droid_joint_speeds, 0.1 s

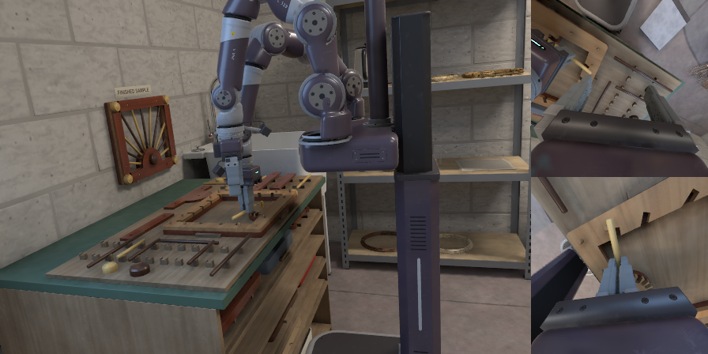R joints -48 38 29 92 0 22 155, 318 98 73, -1 -1 -100, 96 -28 0, 8. L joints 10 2 33 130 1 15 6, 289 231 175, 1 0 -100, -29 96 -1, 94. Torso joints 699. Base. Camera -120 1217 435, 31 -92 -22, -95 -29 -10

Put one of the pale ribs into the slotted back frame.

[0.08, -0.01, 0.08, 0.07, 0.10, -0.19, -0.13, 1.00, 0.00, 0.00, 0.00, 0.00, 0.00, 0.00, 0.01, 0.00, -0.001, 0.000, 0.000, 0.00]
